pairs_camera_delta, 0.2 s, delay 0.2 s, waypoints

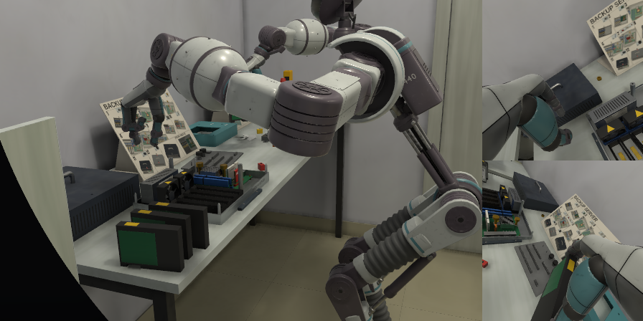R 22 -242 1912, 3 96 29, -95 12 -29, 119, tips 21 -23 146, 30 139 147, 6 139 148. L -253 -58 1302, 4 96 29, 92 8 -37, 16, tips 21 -32 153, 23 -84 155, 9 -54 93. Base. Camera 1325, -4 -96 -29

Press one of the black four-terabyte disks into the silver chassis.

R: position x=+1 y=-2 z=+2 rotation rx=-0.3 ry=-0.7 rz=-0.1 thumb thumb_x=-2 thumb_y=+23 thumb_z=+6 index index_x=+0 index_y=-22 index_z=+6 middle middle_x=+0 middle_y=-11 middle_z=+2 | L: position x=+1 y=-1 z=+0 rotation rx=+0.0 ry=+0.0 rz=+0.1 grip=+1 thumb thumb_x=+0 thumb_y=-1 thumb_z=+0 index index_x=+0 index_y=+2 index_z=+0 middle middle_x=+0 middle_y=+0 middle_z=+0 | base forward=-1 left=+0 turn_left=+0.0
